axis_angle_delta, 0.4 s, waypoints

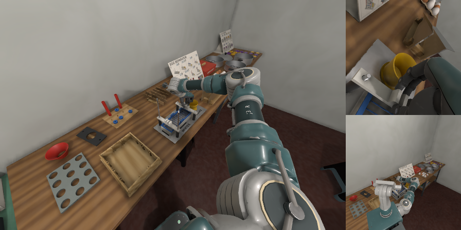R 575 -476 103, -13 -3 -99, 26 -96 0, 17, tips 15 30 125, 24 62 125, 6 62 125, -10 43 56, -22 42 51. Base. Head -35 45. Camera 121 -52 626, 58 -40 -71, -57 -82 0

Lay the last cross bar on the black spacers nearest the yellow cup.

position: -0.1 -0.1 0.0; gripper: 2.3; thumb: 0.0 -0.4 0.0; index: 0.0 0.3 0.0; middle: 0.0 0.3 0.0; ring: 0.0 0.0 0.0; little: 0.1 -0.1 0.1
base: 0.0 -0.1 0.0
head: 0.6 0.0
